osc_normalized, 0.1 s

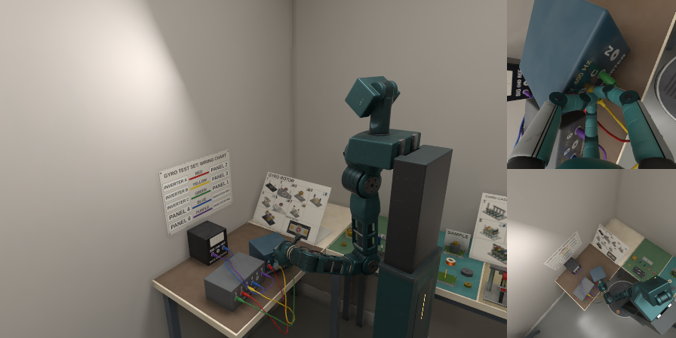R 352 149 67, 64 -16 -75, -73 14 -66, 0, tips 0 2 143, 10 6 151, -10 6 151. Base. Camera -455 961 867, 72 -62 -31, -67 -74 -4

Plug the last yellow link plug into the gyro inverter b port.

[0.006, 0.003, 0.001, 0.042, 0.001, 0.001, 0.57, 0.000, 0.000, 0.000, 0.000, 0.000, 0.000, 0.000, 0.000, 0.000, 0.000, 0.000, 0.000]
